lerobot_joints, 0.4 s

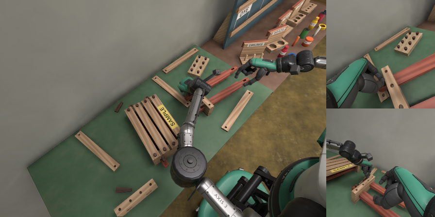R joints 87 105 -74 135 92 -28 34, 454 -250 212, 25 49 -84, 94 7 32, 21, tips 15 22 124, 15 72 125, 6 43 74, -10 40 66, -21 39 59. L joints 100 5 -98 67 64 -54 69, 628 -128 85, -2 -21 -98, -99 15 -1, 0, tips 12 -44 123, 17 -49 125, 7 -45 63, -10 -43 56, -22 -41 51. Torso joints 201. Base. Camera 291 325 828, 41 -32 -85, -68 -73 -6
{"right_j1.pos": 86.7, "right_j2.pos": 104.6, "right_j3.pos": -74.1, "right_j4.pos": 135.3, "right_j5.pos": 91.6, "right_j6.pos": -28.1, "right_j7.pos": 33.5, "right_grip.pos": 22, "right_thumb_x.pos": 15.1, "right_thumb_y.pos": 21.8, "right_thumb_z.pos": 124.4, "right_index_x.pos": 15.5, "right_index_y.pos": 71.9, "right_index_z.pos": 125.2, "right_middle_x.pos": 6.4, "right_middle_y.pos": 43.2, "right_middle_z.pos": 73.9, "right_ring_x.pos": -9.9, "right_ring_y.pos": 39.9, "right_ring_z.pos": 65.9, "right_little_x.pos": -21.5, "right_little_y.pos": 38.8, "right_little_z.pos": 59.4, "left_j1.pos": 100.0, "left_j2.pos": 4.7, "left_j3.pos": -98.0, "left_j4.pos": 66.8, "left_j5.pos": 64.1, "left_j6.pos": -53.6, "left_j7.pos": 68.8, "left_grip.pos": 0, "left_thumb_x.pos": 11.8, "left_thumb_y.pos": -43.7, "left_thumb_z.pos": 122.9, "left_index_x.pos": 17.2, "left_index_y.pos": -49.5, "left_index_z.pos": 125.0, "left_middle_x.pos": 6.6, "left_middle_y.pos": -45.1, "left_middle_z.pos": 63.0, "left_ring_x.pos": -10.2, "left_ring_y.pos": -42.7, "left_ring_z.pos": 56.1, "left_little_x.pos": -22.1, "left_little_y.pos": -41.3, "left_little_z.pos": 50.7, "t1.pos": 201.3, "forward.pos": 0.0, "left.pos": 0.0, "turn_left.pos": 0.0}

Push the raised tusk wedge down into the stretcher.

{"right_j1.pos": 86.8, "right_j2.pos": 104.8, "right_j3.pos": -73.9, "right_j4.pos": 135.6, "right_j5.pos": 91.7, "right_j6.pos": -28.2, "right_j7.pos": 33.6, "right_grip.pos": 22, "right_thumb_x.pos": 15.3, "right_thumb_y.pos": 21.6, "right_thumb_z.pos": 124.5, "right_index_x.pos": 15.4, "right_index_y.pos": 71.8, "right_index_z.pos": 125.2, "right_middle_x.pos": 6.4, "right_middle_y.pos": 43.1, "right_middle_z.pos": 74.0, "right_ring_x.pos": -9.9, "right_ring_y.pos": 39.9, "right_ring_z.pos": 66.0, "right_little_x.pos": -21.2, "right_little_y.pos": 38.8, "right_little_z.pos": 59.5, "left_j1.pos": 102.3, "left_j2.pos": 5.9, "left_j3.pos": -98.5, "left_j4.pos": 69.3, "left_j5.pos": 65.5, "left_j6.pos": -54.6, "left_j7.pos": 69.7, "left_grip.pos": 0, "left_thumb_x.pos": 20.0, "left_thumb_y.pos": -79.6, "left_thumb_z.pos": 101.8, "left_index_x.pos": 25.8, "left_index_y.pos": -12.0, "left_index_z.pos": 99.2, "left_middle_x.pos": 6.6, "left_middle_y.pos": -44.3, "left_middle_z.pos": 63.6, "left_ring_x.pos": -10.4, "left_ring_y.pos": -42.5, "left_ring_z.pos": 56.2, "left_little_x.pos": -21.8, "left_little_y.pos": -41.4, "left_little_z.pos": 51.2, "t1.pos": 200.5, "forward.pos": 0.0, "left.pos": 0.0, "turn_left.pos": 0.0}
